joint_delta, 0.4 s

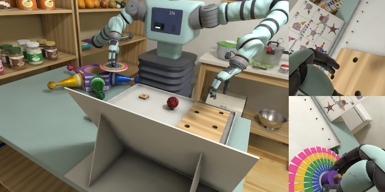R joints 32 40 -32 135 72 -116 81, 389 -127 156, 0 1 -100, 94 34 1, 22, tips 13 20 104, 17 54 105, 3 55 105. L joints 75 103 -98 113 107 -26 -1, 418 408 154, 0 0 -100, -90 43 0, 60, tips 13 -3 105, 17 -75 105, 3 -75 105. Torso joints 331. Base. Camera 1159 483 470, -78 -43 -45, -50 86 6

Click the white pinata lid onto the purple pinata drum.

R380620672492561632312485t501510498i500493498m500497499 L501501501500501498500501t500500500i500500500m500500500 T499 B500500500
